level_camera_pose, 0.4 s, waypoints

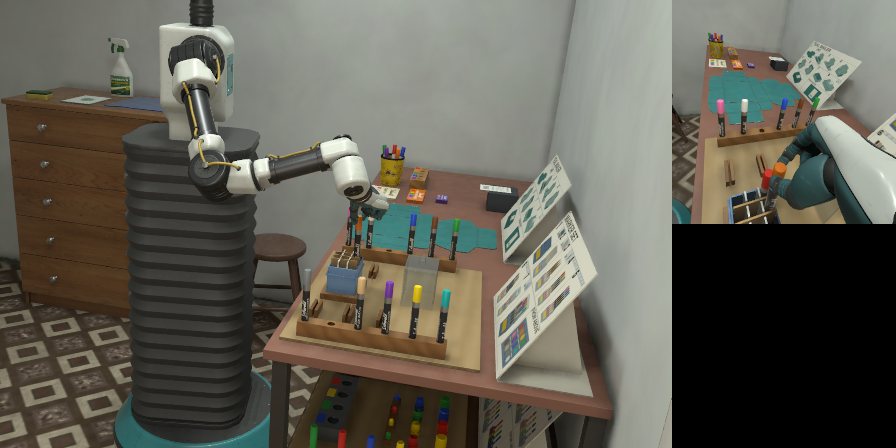R 94 520 1578, -17 88 45, 75 -18 63, 4, tips 15 34 124, 16 60 125, 7 45 62, -10 42 56, -22 41 51. Base. Camera 731, 2 32 95, 100 -7 0
R524630645483588545575482563004t500500500i500500500m500500500r500500500l500500500 B500500500

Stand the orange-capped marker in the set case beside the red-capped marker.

R524639644484588545575482563000t502512497i502488496l501499501
